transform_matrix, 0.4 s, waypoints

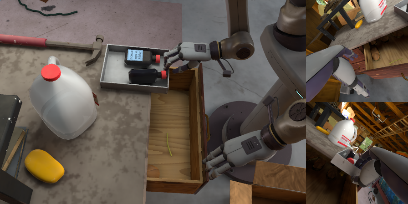R 545 -178 262, 52 -22 -82, 76 -32 57, 24, tips 17 31 137, 24 72 138, 6 71 137, -11 31 88. L 551 198 318, 0 0 -100, -100 7 0, 106, tips 17 12 136, 28 -115 137, 6 -116 138, -18 -116 134. Camera 875 321 1054, -24 -43 -87, -92 39 6
right matrix: 0.390 0.759 0.521 0.545 0.921 -0.321 -0.222 -0.178 -0.002 0.566 -0.824 0.262; gripper: 0.024; thumb: 0.017 0.031 0.137; index: 0.024 0.072 0.138; middle: 0.006 0.071 0.137; ring: -0.011 0.031 0.088
left matrix: -0.075 -0.997 0.000 0.551 -0.997 0.075 0.000 0.198 0.000 0.000 -1.000 0.318; gripper: 0.106; thumb: 0.017 0.012 0.136; index: 0.028 -0.115 0.137; middle: 0.006 -0.116 0.138; ring: -0.018 -0.116 0.134

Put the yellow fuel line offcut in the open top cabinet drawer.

right matrix: 0.390 0.760 0.520 0.545 0.921 -0.321 -0.222 -0.178 -0.002 0.566 -0.825 0.262; gripper: 0.014; thumb: 0.017 0.039 0.137; index: 0.024 0.071 0.138; middle: 0.005 0.064 0.138
left matrix: -0.075 -0.997 -0.001 0.550 -0.997 0.075 0.000 0.198 0.000 0.001 -1.000 0.317
